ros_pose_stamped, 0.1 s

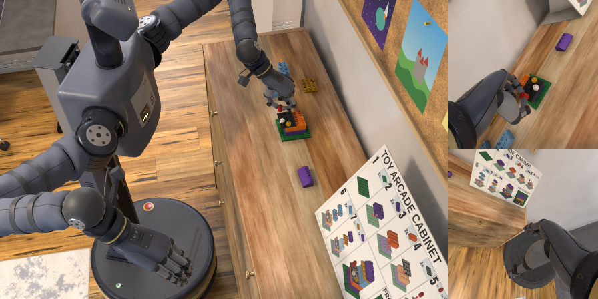R 337 -510 277, 0 0 -100, 100 0 0, 96, tips 15 -12 123, 21 106 124, 4 106 125, -13 107 122, -28 104 102. L 494 169 72, 4 0 -100, -99 14 -4, 4, tips 18 -34 106, 18 -59 108, 7 -45 62, -10 -42 56, -22 -42 51. Base. Camera 606 -930 1187, -17 62 -77, 97 22 -4
right_pose: {position: {x: 0.3372, y: -0.5095, z: 0.2766}, orientation: {x: -0.707, y: -0.707, z: 0.000, w: 0.000}}
right_gripper: {position: 0.0960}
right_thumb: {thumb_x: 0.0149, thumb_y: -0.0120, thumb_z: 0.1231}
right_index: {index_x: 0.0211, index_y: 0.1056, index_z: 0.1242}
right_middle: {middle_x: 0.0039, middle_y: 0.1063, middle_z: 0.1253}
right_ring: {ring_x: -0.0126, ring_y: 0.1067, ring_z: 0.1216}
right_little: {little_x: -0.0282, little_y: 0.1044, little_z: 0.1022}
left_pose: {position: {x: 0.4937, y: 0.1690, z: 0.0716}, orientation: {x: -0.656, y: 0.755, z: -0.014, w: 0.014}}
left_gripper: {position: 0.0036}
left_thumb: {thumb_x: 0.0179, thumb_y: -0.0335, thumb_z: 0.1058}
left_index: {index_x: 0.0181, index_y: -0.0591, index_z: 0.1081}
left_middle: {middle_x: 0.0066, middle_y: -0.0451, middle_z: 0.0623}
left_ring: {ring_x: -0.0101, ring_y: -0.0421, ring_z: 0.0560}
left_little: {little_x: -0.0221, little_y: -0.0416, little_z: 0.0507}
base: {forward: 0.0000, left: 0.0000, turn_left: 0.000}

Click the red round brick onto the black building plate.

right_pose: {position: {x: 0.3370, y: -0.5092, z: 0.2768}, orientation: {x: -0.707, y: -0.707, z: 0.000, w: 0.000}}
left_pose: {position: {x: 0.4939, y: 0.1691, z: 0.0682}, orientation: {x: -0.656, y: 0.755, z: -0.015, w: 0.013}}
left_gripper: {position: 0.0000}
left_thumb: {thumb_x: 0.0188, thumb_y: -0.0421, thumb_z: 0.1014}
left_index: {index_x: 0.0203, index_y: -0.0493, index_z: 0.1032}
left_middle: {middle_x: 0.0066, middle_y: -0.0451, middle_z: 0.0622}
left_ring: {ring_x: -0.0105, ring_y: -0.0415, ring_z: 0.0567}
left_little: {little_x: -0.0214, little_y: -0.0417, little_z: 0.0514}
